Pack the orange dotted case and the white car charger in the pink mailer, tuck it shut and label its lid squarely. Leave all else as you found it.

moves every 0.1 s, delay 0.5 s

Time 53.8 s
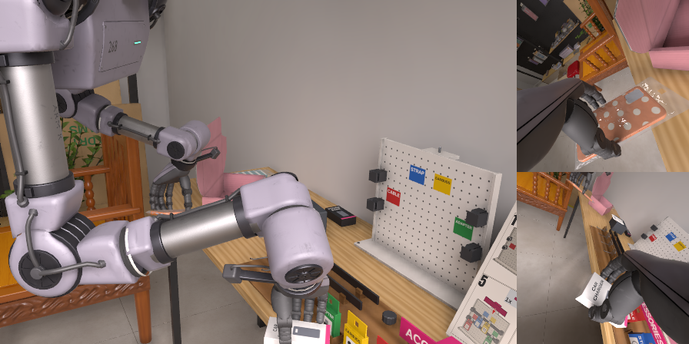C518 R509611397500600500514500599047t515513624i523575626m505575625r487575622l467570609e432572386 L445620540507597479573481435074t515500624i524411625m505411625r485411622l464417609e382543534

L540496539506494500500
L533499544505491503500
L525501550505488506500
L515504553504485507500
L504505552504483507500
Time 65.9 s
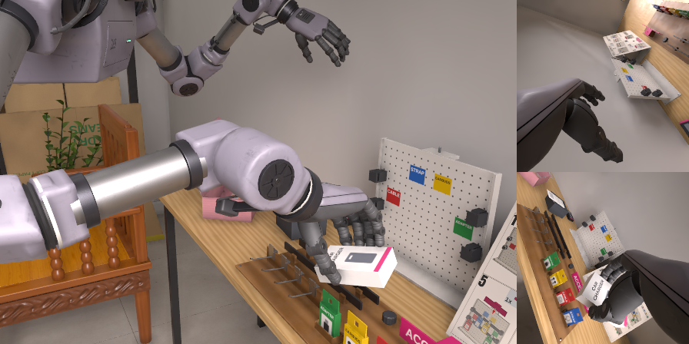C518 R527576395539592502549477584046t516514624i523575625m505575625r487575622l467570609e422542340 L537523565548580537436504576092t515507624i525400625m505400625r484399622l462404606e445537582

Ri500490498r499498500 B467565565
Ri500490498r499498500 B468563564
Ri500490498r499498500 B469561561
Ri500490498r499498500 B471558558
Ri500490498r499498500 B474553552
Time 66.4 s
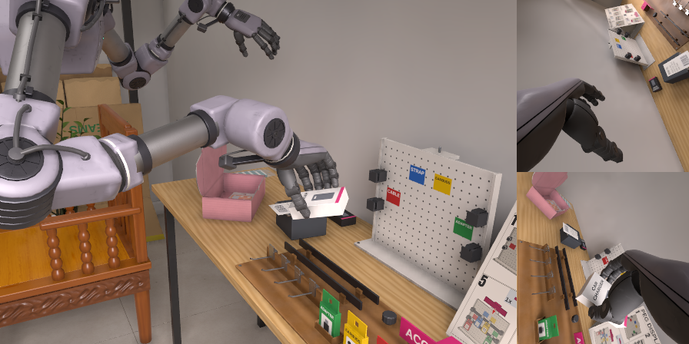C518 R521576444538592509532478592046t516514624i523576626m505575625r487575622l467570609e429542373 L497523613540580545422504562092t515507624i525400625m505400625r484399622l462404606e399537615

Ri500490498m500494498r499498500 B478547546
Ri500490499r499498499 B481541541
Ri500490499r499497499 B485533533
Ri500490499r499498500 B488525525
Ri500490498r499498500 B492516516
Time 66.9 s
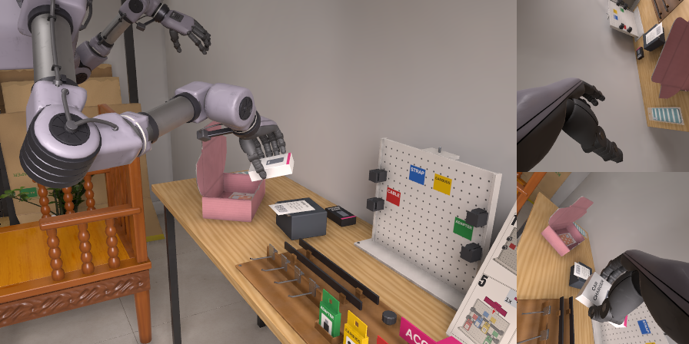C518 R499577503534592518509477597046t516514624i523575625m505575625r487575622l467570609e428542408 L435522661528580554409504542092t515507624i525400625m505400625r484399622l462404606e345536637

Ri500490498r499498500 B496508508
Rt500518497i500490498r499498500
Ri500490498r499498500
Ri501490499r499498500
R500500500i501491499r499497499
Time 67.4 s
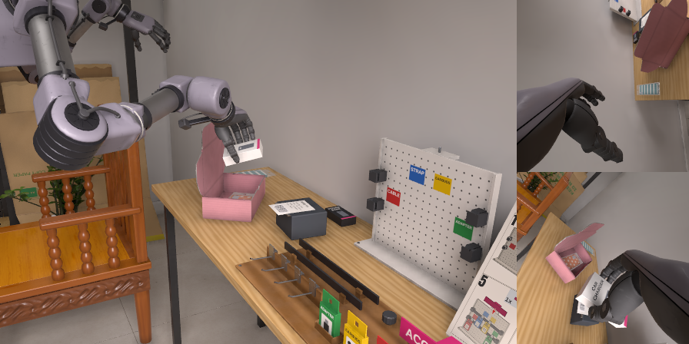C518 R483576530532592522497477597046t516514624i523575626m505575625r487575622l467570609e424542429 L400523679521580557405504530092t515507624i525400625m505400625r484399622l462404606e311536645

Ri501491499r499497499
Rt502518497i501490498r499497499
Ri501490498r499498500
Ri501490498r499498500
Ri501491499r499498500
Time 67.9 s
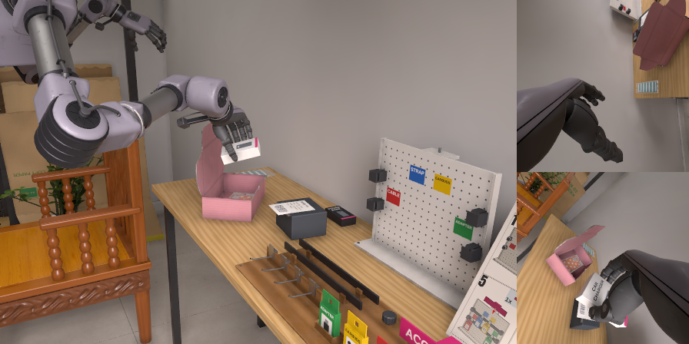C518 R482576531532592523496477597046t515514624i523575625m505575625r487575622l467570609e423542430 L398523679521580557404504529092t515507624i525400625m505400625r484399622l462404606e307537645

Ri501490499r499498500
R500501500i501490499r499498500 L500501500
R500506500i500490499r499498500e500506500 L500506500e500506500
R500513500i500490498r499497499e501513500 L500513500e500514500
R500521500i500490498r499497499e500521500 L500521500e500521500
R500525500i501490498r499498499e497526502 L500526500e498524499
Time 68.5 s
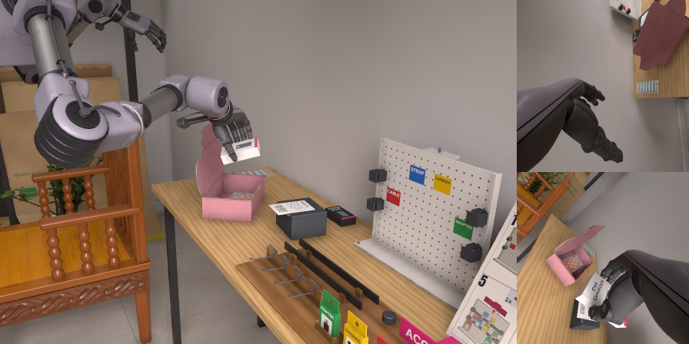C518 R482576531532592523496477597046t516514624i523575625m505575625r487575622l467570609e423542431 L398523679520580557404504529092t515507624i525400625m505400625r484399622l462404606e307537645

R500528500i501490499r499498500e496527503 L500528500e498525498
R500524500i501490499r499499500e498524501 L500524500e499523499
R500521500i501490499r499499500e500521500 L500521500e500521500
R500521500i501490498r499498500e500521500 L500521500e500521500
R500521500i501490498r499498500e501521499 L500521500e500521500
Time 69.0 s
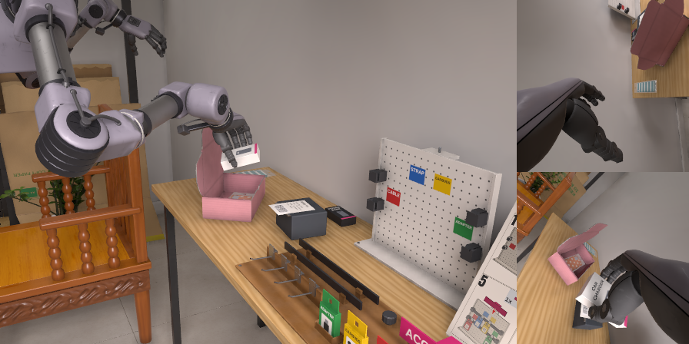C518 R482581531532592523496477597046t516514624i523575626m505575625r487574622l467570609e423547431 L398528679520580557404504529092t515507624i525400625m505400625r484399622l462404606e307542645

R500521500i501490498r499498500e501521499 L500521500e500522500
R500521500i501490499r499498500e501522500 L500521500e500522500
R500519500i501490499r499498500e502519498 L500519500e501521501
R500513500i501490499r499498499e505513496 L500513500e503517503
Ri501490498r499497499
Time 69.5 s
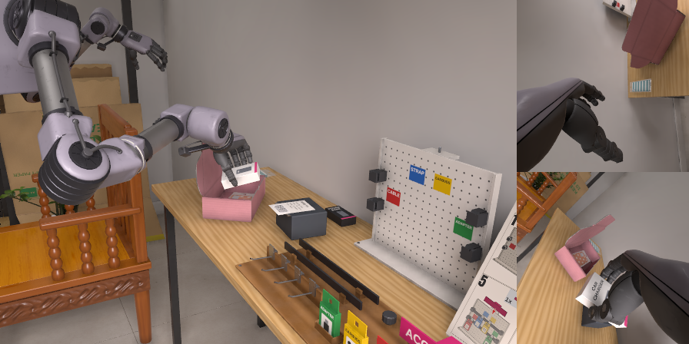C518 R482594531532592523496477597046t516514624i523575626m505575625r487575622l467570609e422559432 L398540679520580557404504529092t515507624i525400625m505400625r484399622l462404606e307553644

Ri501490498r499498499
Ri501490498r499498500
Ri501490499r499499500
Ri501490499r499499500
R500501504499499500500i501490499r499498500
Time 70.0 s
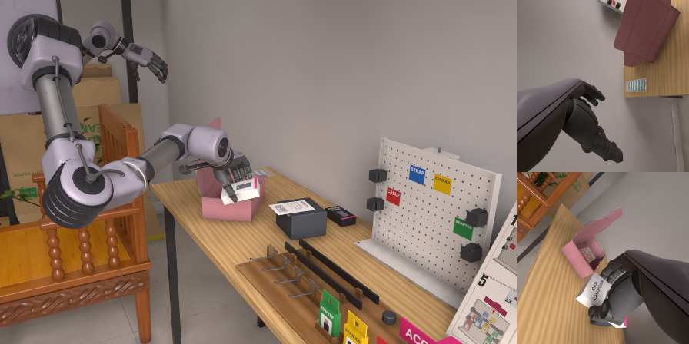C518 R482604531532592523496477597046t516514624i523575626m505575625r487575622l467570609e423569431 L398550679520580557404504529092t515507624i525400625m505400625r484399622l462404606e307564645

R500503516498496501500i501490498r499498500
R499505531496492503500t501518498i501490498r499498500
R498507546494488504500i501490498r499498500
R497508556493485505500i501490498r499498500
R497508559492484506500i501490498r499498500
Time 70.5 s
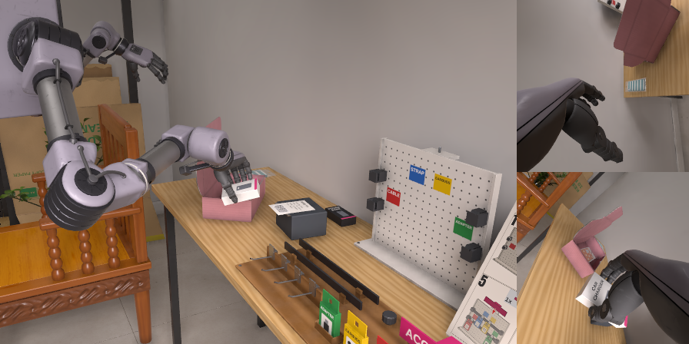C518 R482604531532592523496477597046t516514624i523575626m505575625r487575622l467570609e423569430 L398550679520580557404504529092t515507624i525400625m505400625r484399622l462404606e307564645

R496509560492483506500i501490498r499498499
R496509559492483506500i501491498r499497499
R496509558492484505500i501491499m500495499r499498499
R496509558492484505500i501491499r499499500
R496509557492485505500i501490499r499499500
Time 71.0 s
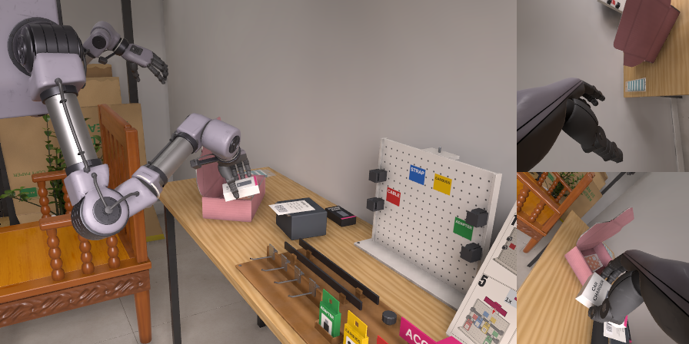C518 R481607548524595520481484597046t516514625i523575626m505575625r487575622l467570609e420592465 L398550679520580557404504529092t515507624i525400625m505400625r484399622l462404606e308565645

R497509557492485505500i501490498r499499500
R497508555492485504500i501490498r499498500
R497507545494487504500i501490498r499498500
R497506533496491503500i501490498r499498500
R499504516498496501500i501490498r499498500
